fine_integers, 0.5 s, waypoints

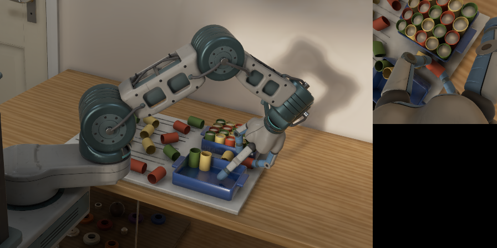R 543 -361 49, 33 41 -85, -19 -85 -49, 30, tips 0 -24 158, 124 0 138, 0 24 158, -124 0 138. Base. Camera -736 -620 764, 85 29 -44, 37 -93 9
54294,-36052,4884,-26092,3674,-3904,2968,0,-2419,15751,12381,0,13802,0,2449,15759,-12371,0,13844,0,0,0

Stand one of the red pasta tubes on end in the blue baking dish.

53407,-35823,5372,-26165,3545,-3862,1190,0,-1445,15757,12326,0,13845,0,1523,15766,-12326,0,13846,-1,0,3
